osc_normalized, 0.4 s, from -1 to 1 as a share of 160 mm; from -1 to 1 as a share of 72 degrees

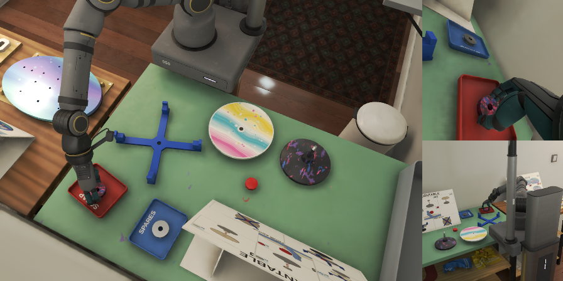R 620 -23 16, 0 0 -100, 84 54 1, 36, tips 14 14 104, 17 63 105, 3 63 105. Base. Camera 759 361 851, -44 -18 -88, -42 91 3

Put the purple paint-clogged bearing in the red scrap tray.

[0.000, 0.000, 0.000, 0.000, 0.000, 0.000, 0.09, 0.000, -0.176, 0.050, 0.004, 0.120, 0.031, -0.004, 0.062, 0.015, 0.000, 0.000, 0.000]
